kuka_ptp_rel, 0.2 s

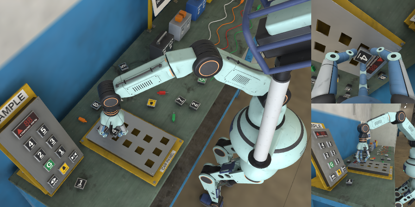R joints -42 42 65 -6 67 45, 454 417 83, 0 0 -100, 100 -1 0, 38, tips 0 -24 146, 24 14 146, -24 14 147. Torso joints 268. Base. Camera -20 957 1263, 27 -51 -81, -87 -50 2

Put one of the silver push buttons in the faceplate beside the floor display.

PTP_REL {A1 -0.02, A2 0.65, A3 0.52, A4 -0.06, A5 -1.15, A6 0.15}
GRIP(23.1)
